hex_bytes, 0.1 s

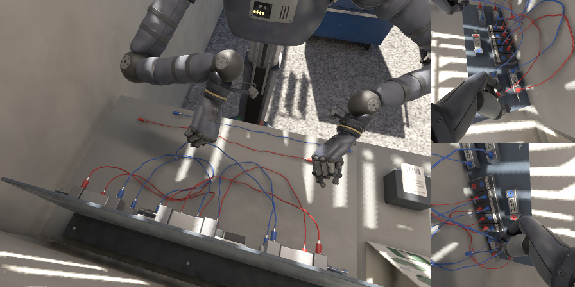R -69 581 323, -59 80 -6, 10 -1 -100, 0, tips 15 40 125, 17 51 125, 6 45 63, -10 43 56, -22 42 51. L 306 644 230, 18 65 -74, 97 0 23, 10, tips 15 -29 124, 16 -65 125, 7 -43 74, -10 -40 66, -22 -40 59. Base. Camera 848, -1 88 48, 100 1 0

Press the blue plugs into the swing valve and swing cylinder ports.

80C7A77F284C80785DFFF800800800800800800800800800800800800800800800800800800800800800E39800800800800800800800800800800800800800800800800800800
